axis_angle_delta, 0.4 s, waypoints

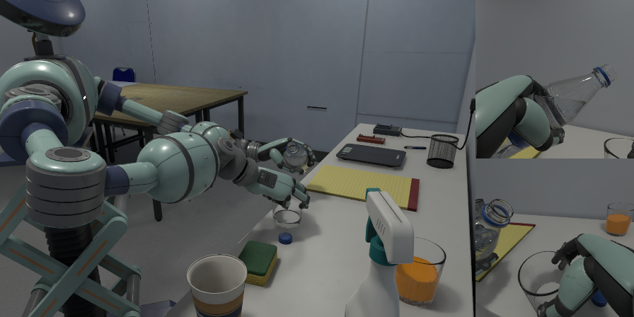R 590 -318 66, 40 48 -78, 78 -63 1, 68, tips 15 8 125, 24 93 125, 6 90 125, -10 43 56. L 675 -231 104, 48 -74 -47, -76 -8 -65, 23, tips 15 -34 122, 20 -78 125, 4 -65 122, -13 -72 120. Camera 307 -1018 451, 22 91 -35, 97 -24 -2

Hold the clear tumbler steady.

right position: -0.1 0.0 0.0; rotation: -0.47 -0.85 0.22 0.1; gripper: 5.4; thumb: -0.1 1.8 -0.1; index: -0.1 -0.8 0.1; middle: 0.0 -0.8 0.0; ring: 0.0 0.0 0.0
left position: -0.1 0.3 -1.9; rotation: 0.82 -0.57 0.01 14.4; gripper: 0.8; thumb: 0.2 -1.5 -0.5; index: 0.0 0.7 -0.1; middle: 0.0 0.3 0.0; ring: 0.0 0.1 0.0
